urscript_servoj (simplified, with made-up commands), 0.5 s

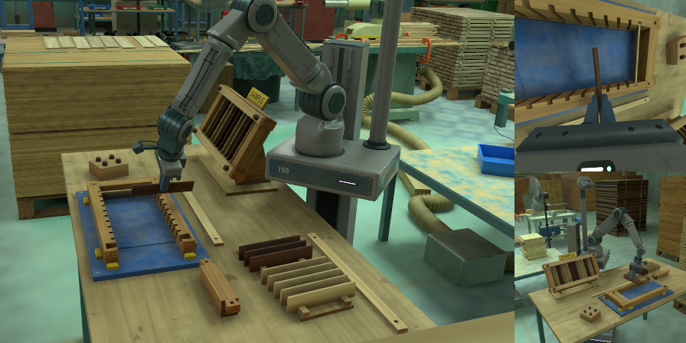R joints 25 41 -6 107 -34 41 41, 434 -321 128, -27 -35 -90, -61 -66 43, 6. Torso joints 613. Base. Camera 1730 534 754, -86 -38 -35, -42 91 4
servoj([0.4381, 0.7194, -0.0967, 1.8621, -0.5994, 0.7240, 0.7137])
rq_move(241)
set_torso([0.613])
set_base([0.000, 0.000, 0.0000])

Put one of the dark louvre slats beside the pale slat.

servoj([0.4955, 0.8796, -0.2012, 1.6338, -0.6632, 0.7871, 0.6495])
rq_move(255)
set_base([0.000, 0.000, -0.0005])
